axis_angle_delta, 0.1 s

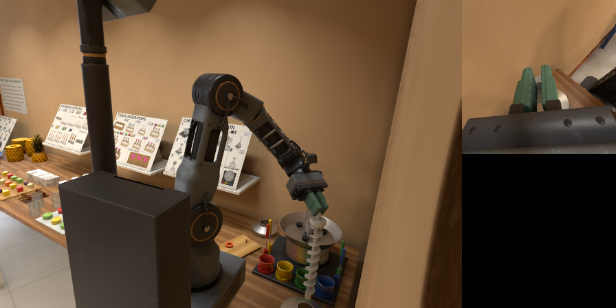R 240 -281 384, -61 -63 -48, -72 70 0, 10. Base. Camera -481 -359 727, 86 42 -28, 44 -90 4

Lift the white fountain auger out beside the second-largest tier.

position: -0.1 0.0 -1.9; rotation: 0.87 -0.40 0.27 0.2; gripper: 0.0
base: 0.0 0.0 0.0
